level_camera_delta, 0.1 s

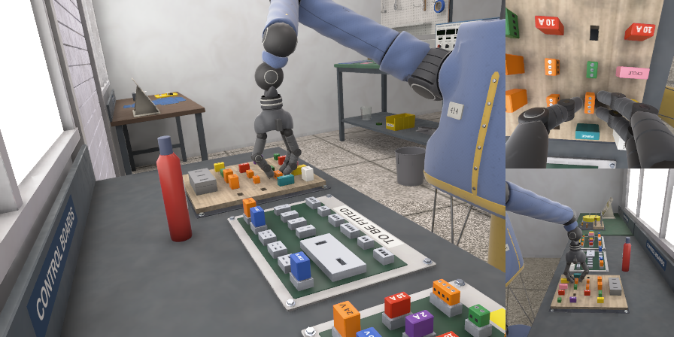R 34 346 1070, 0 100 0, 95 0 31, 22, tips 0 -23 177, 15 21 178, -15 21 178. Base. Camera 1330, -3 30 95, 99 11 0

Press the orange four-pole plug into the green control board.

R500500500500500500499t500502500i500499500m500498500 B500500500
